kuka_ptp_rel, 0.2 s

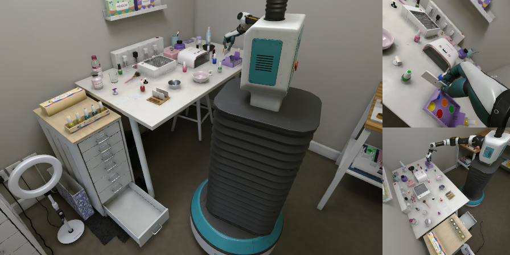R joints 10 77 55 104 -55 -44, 394 -724 883, 9 0 -100, 100 2 9, 0, tips 15 40 125, 23 55 125, 7 54 126, -10 43 56, -22 42 51. Torso joints 299. Base. Camera -108 855 1456, 35 -70 -62, -89 -45 1

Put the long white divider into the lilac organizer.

PTP_REL {A1 0.23, A2 -0.18, A3 -0.32, A4 -0.06, A5 -0.16, A6 -0.26}
SET_base({forward -2.7, left -21.6, turn_left 0.20})
